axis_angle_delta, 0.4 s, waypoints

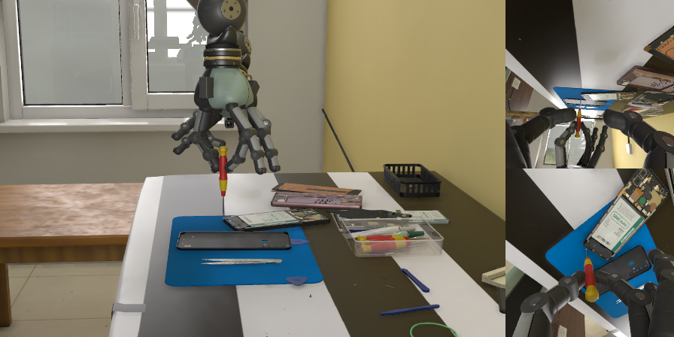R 327 86 801, 0 -14 -99, 86 -51 7, 6, tips 0 -12 144, 23 78 145, 0 11 146, -23 78 145. L 348 270 788, 0 -71 -71, 100 0 0, 29, tips 0 24 129, 23 -102 129, 0 -23 131, -23 -103 129. Base. Camera 321 -1054 1051, 4 97 -22, 100 -4 0

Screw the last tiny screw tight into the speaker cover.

right position: 0.1 0.1 0.0; gripper: 0.0; thumb: 0.0 1.8 -0.9; index: 0.0 0.0 0.0; middle: 0.0 -2.9 -1.6; ring: 0.0 0.0 0.0
left position: 0.0 0.0 0.0; rotation: 1.00 -0.07 -0.02 0.1; thumb: 0.0 0.0 0.0; index: 0.0 0.1 0.1; middle: 0.0 0.0 0.0; ring: 0.0 0.0 0.0
base: 0.0 0.0 0.0
